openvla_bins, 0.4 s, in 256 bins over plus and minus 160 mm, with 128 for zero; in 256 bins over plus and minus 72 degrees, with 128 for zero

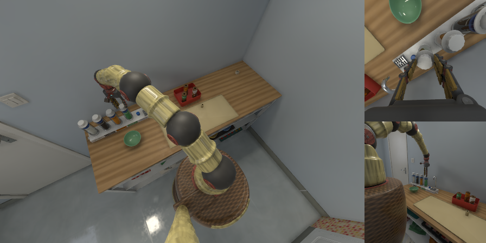R -454 -120 1004, -2 47 88, -100 -5 1, 52. Base. Camera 1054, 1 -47 -88

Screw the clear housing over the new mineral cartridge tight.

128 129 128 129 88 53 100 128 128 128
